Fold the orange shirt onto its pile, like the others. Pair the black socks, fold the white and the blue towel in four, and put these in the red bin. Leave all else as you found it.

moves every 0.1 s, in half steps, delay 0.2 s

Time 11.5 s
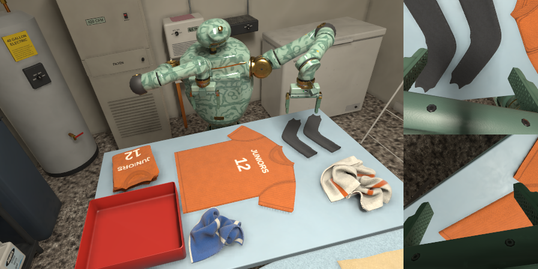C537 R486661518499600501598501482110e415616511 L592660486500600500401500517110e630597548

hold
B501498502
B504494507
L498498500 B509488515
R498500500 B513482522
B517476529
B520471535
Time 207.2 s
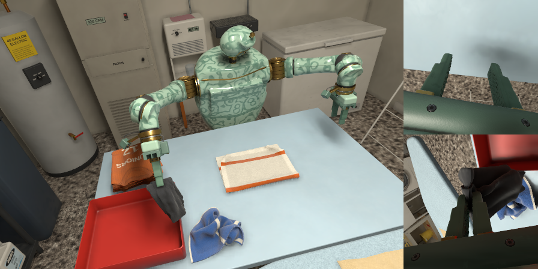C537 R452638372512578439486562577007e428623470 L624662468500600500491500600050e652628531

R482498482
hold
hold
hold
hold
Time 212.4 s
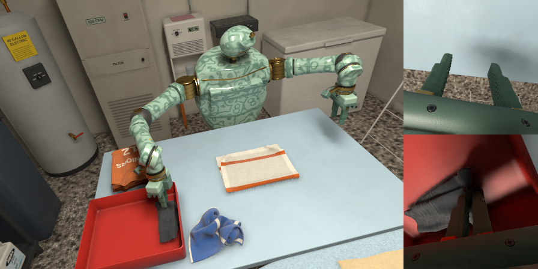C537 R443690399502599486521513597007e417640475 L624662468500600500491500600050e652628531

hold
hold
R500498502500500500525
hold
hold
hold
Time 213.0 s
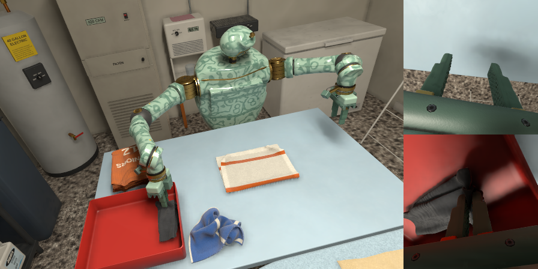C537 R444690399502599486522513597024e417640475 L624662468500600500491500600050e652628531

R498496500
R498490502500496500500
R500480502500490502500
R500464504500488502500
R499450506500488502503
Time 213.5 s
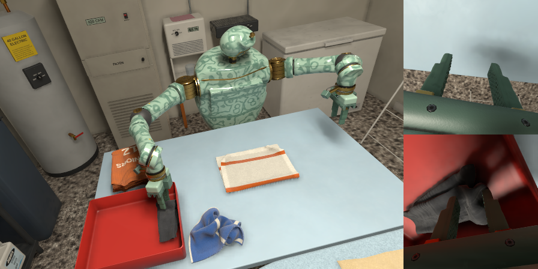C537 R443688399502599486519513597032e417639475 L624662468500600500491500600050e652628531

R497438508500488502500
R499434508500488502500
R499432508500488500500
R499436506500488502500
R499446506500488502500
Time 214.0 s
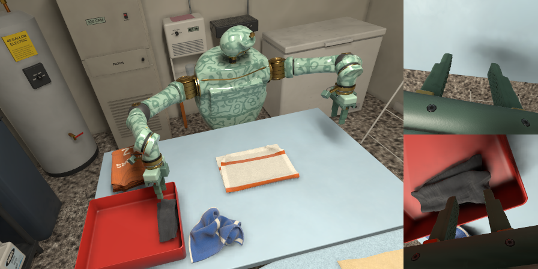C537 R443673400502599487507513599035e418631475 L624662468500600500491500600050e652628531

R500458504500488502500
R500476504
hold
hold
hold
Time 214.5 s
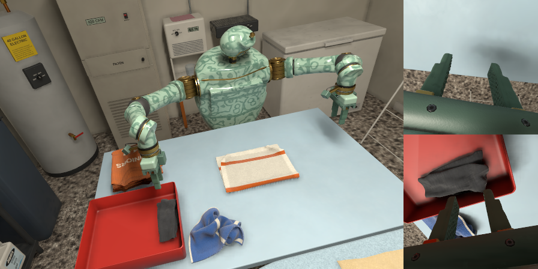C537 R443664401502599487500513599035e419626475 L624662468500600500491500600050e652628531

hold
R519498506500486502503 L480502502500486500500
R539498510498472504505 L458504500500472500500
R554498512498464504500 L442506500500466500500
R560500516500464504500 L434506499500466500500
R568500517500464504500 L428506500500466500500
R576498518500464504504 L419508498500466500500
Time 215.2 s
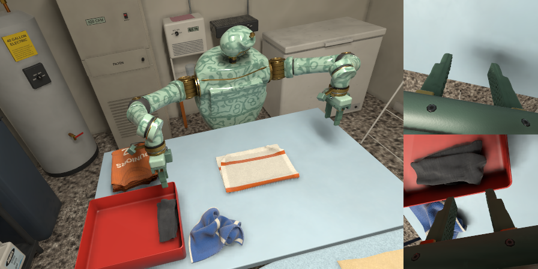C537 R451664403502599487480513597040e420626474 L615663467500600500472500596050e650625527

R579498520500466504500 L415508499500466500500
R581498522500466504500 L413508499498468502500
R585500521500464504500 L411510499498466502500
R585498521500464504504 L413512499500466502500
R585500521500464504500 L415512499500466500500
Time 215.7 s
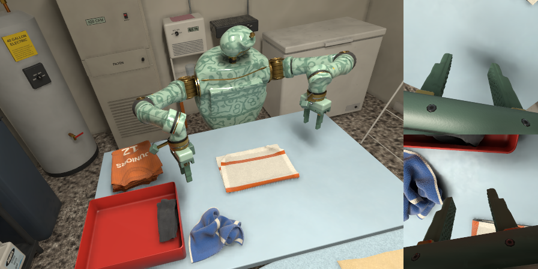C537 R471664408502599488450511586044e428624470 L593665467501600500444500583050e642620517

R581498522500464504500 L417512497498466500500
R577498520500464504500 L423512498498466502500
R575500520500466504500 L429512497500466502500
R568504519502466502500 L435514497500468502500
R566508519502466502503 L439516496498470500500
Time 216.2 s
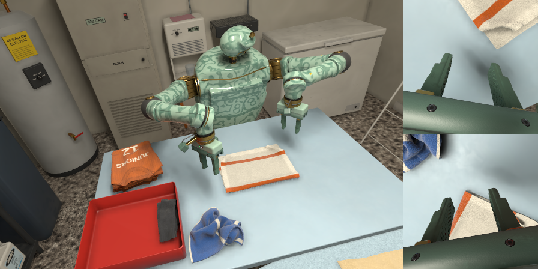C537 R493664413502599490424508565048e439622466 L571669466501600501421500562050e629615506

R566516519502468502500 L439520496498470500500
R567524521502468502500 L441522494498470502500
R567532521504468502500 L441526494500470502500
R569536521504468502500 L441526496500470502500
R567538521504468502500 L443526496498470500500
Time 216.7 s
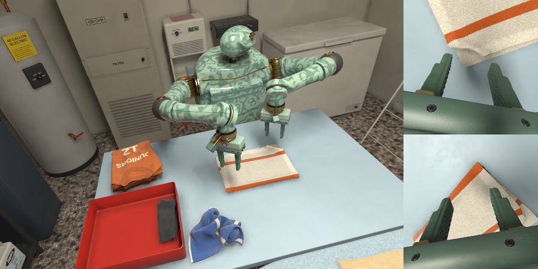C537 R510669418502600493408505540051e451624462 L555674464500600500407500537050e617613498

R565540521502468502500 L445528496498470500500
R560542520502468502500 L449526495498470502500
R556540518502468502500 L453526497500470502500
R550536517502468502500 L458524498500470500500
R546534515502468502500 L462522498498470500500e462510486
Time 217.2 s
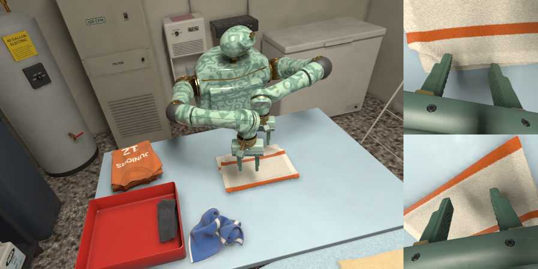C537 R527680423502600497401502511051e464629460 L541682462500600500400500510050e604614493

R540528514504466502500 L466516498498470500500
R532522513504470502500 L474512499500472502500
R519510508502482500500 L484506500500482502500
L494502501
R500498500498498500500
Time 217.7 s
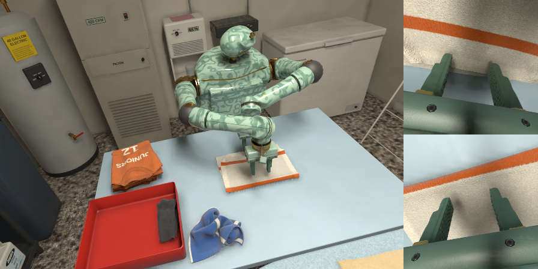C537 R538687427500600501401500483051e474632461 L532686462500600501401500483050e596615490

hold
L500500502
R498502500 L500504502
R498508502 L500508500
R496512502 L498510500
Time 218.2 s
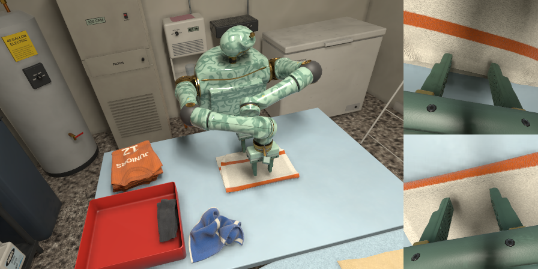C537 R538687427500600500402500482051e474632461 L532687462499600501402500482050e596615490

R496510502 L498510500
R496510502 L498510502
R498510502 L500510502
R498512502 L500510500
R498510502 L500510500
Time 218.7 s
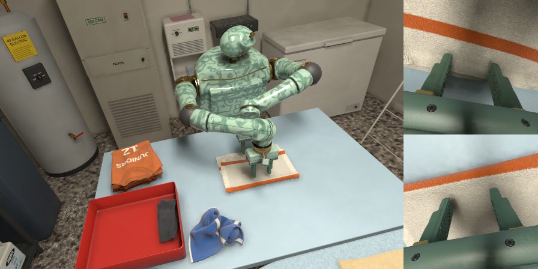C537 R537691427500600500402500482051e473634460 L532690461500600501402500482050e596617489

R498510502 L500510502
R498510502 L500512502
R498510502 L500512500
R498508500
hold
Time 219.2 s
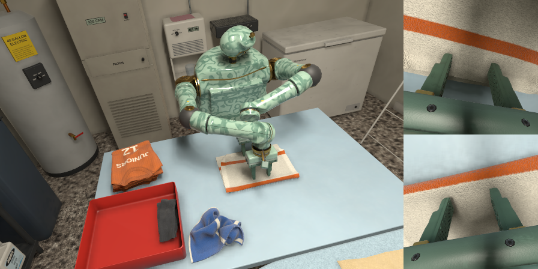C537 R537694427500600500402500482051e472635460 L532693461500600501402500482050e596619489

L498500502
hold
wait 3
R498500502 L500500500
R498504502 L500504500
R500506502 L500506502
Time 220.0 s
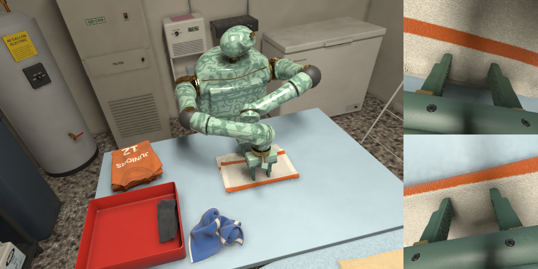C537 R537694427500600500402500482051e472636460 L531694461500600501402500482050e596619489

R500506500 L500506502
R500506500500500500497
R500506500
hold
hold
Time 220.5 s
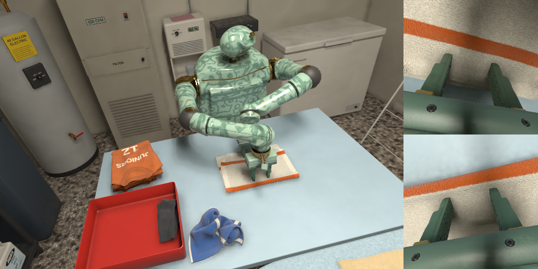C537 R537696427500600500402500482048e472637460 L532695461500600500402500482050e596620489

hold
R500504500500500500490 L500504502500500500490
R500504500500500500490 L500504502500500500490
R500504502500500500493 L500506500500500500492
R500506502
R500506500
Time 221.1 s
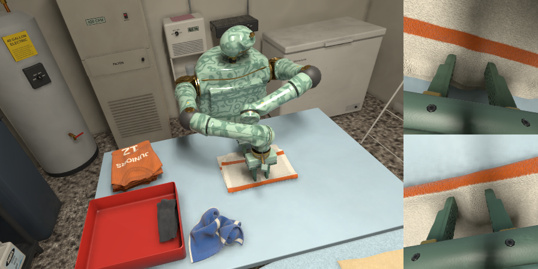C537 R537696427500600500402500482032e472637460 L531695461499600500402499482032e596620489

hold
R500506500500500500490 L500504500500500498490
R500506500500500500490 L500506500500500498490
R500506500500500500490 L500506500500500500490
hold
hold
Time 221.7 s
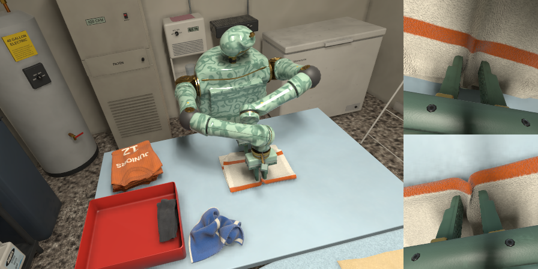C537 R537696427500600500402500482015e472637460 L531695461500600500402500482023e595620489

hold
R500506500500500500493 L502506502500500500493
R500506500500500500493 L502506502500500500493
R500506500500500500494
R500506500500500500494
